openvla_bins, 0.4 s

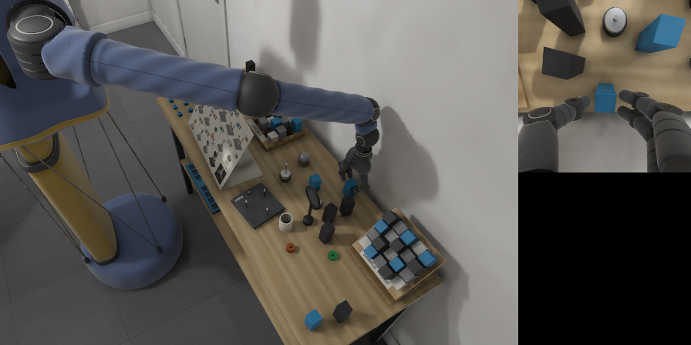R 360 37 1501, 0 60 80, -43 -72 55, 45, tips 0 -34 176, 15 33 178, -15 33 178. Base. Camera 1296, 0 -61 -79

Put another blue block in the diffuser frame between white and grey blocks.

128 130 130 128 128 128 75 128 127 129 128 128 128 128 128 129 128 128 128
